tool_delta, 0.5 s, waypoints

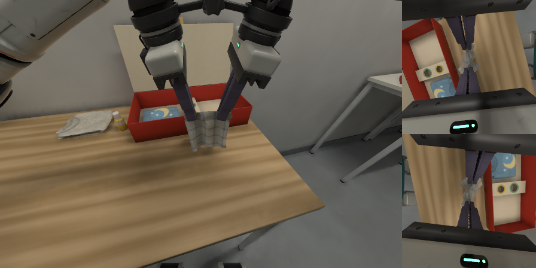R 54 195 284, -21 97 13, 0 -13 99, 3. L -25 195 283, 20 97 14, 8 13 -99, 3. Base. Head 0 43. Camera 1169, 0 68 73, 100 0 0

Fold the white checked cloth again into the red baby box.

R465516496498501494497 L534490510505499495497 B500500500
